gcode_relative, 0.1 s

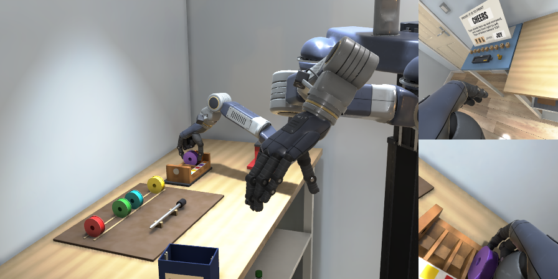R 306 -688 64, 0 -1 -100, 67 -74 1, 33, tips 15 12 124, 16 76 125, 6 45 63, -10 42 56, -22 42 51. L 533 360 339, 0 0 -100, -100 0 0, 96, tips 15 12 123, 21 -106 124, 4 -106 125, -13 -107 122, -28 -104 102. Base. Camera 963 1092 682, -37 -89 -28, -92 39 -3

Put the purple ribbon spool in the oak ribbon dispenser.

T1 G91 G1 X-0.2 Y0.4 Z-3.1 A0.0 B0.0 C0.0 S18.0
